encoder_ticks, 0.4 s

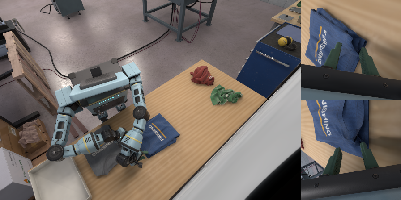R joints 102 34 -95 124 -108 42 -103, 371 36 91, 1 69 -72, 24 -70 -67, 40. L joints 112 -12 -110 45 78 -112 68, 565 68 85, -2 69 -72, 22 -70 -68, 40. Torso joints 413. Base. Camera 904 -37 1207, -54 27 -80, 49 87 -3
3209,2437,966,3454,821,2526,879,40,3325,1911,801,2561,2933,778,2824,40,413,0,0,2048

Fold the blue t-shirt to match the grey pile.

3311,2311,971,3451,863,2717,1029,40,3407,2079,840,2817,3056,871,2903,40,414,0,0,2048
